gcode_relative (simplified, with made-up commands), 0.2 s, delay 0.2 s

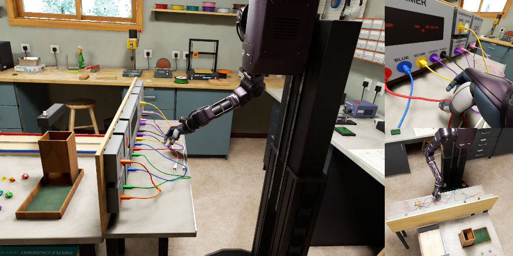R 355 -284 65, 50 24 -83, 43 -90 0, 14, tips 12 21 104, 13 58 106, 5 36 62, -8 34 56, -18 33 50. Base. Camera 357 869 611, -9 -92 -38, -100 7 6

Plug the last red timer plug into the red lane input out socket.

G91 G1 X2.5 Y2.0 Z-17.1 A0.0 B0.0 C0.9 S14.1
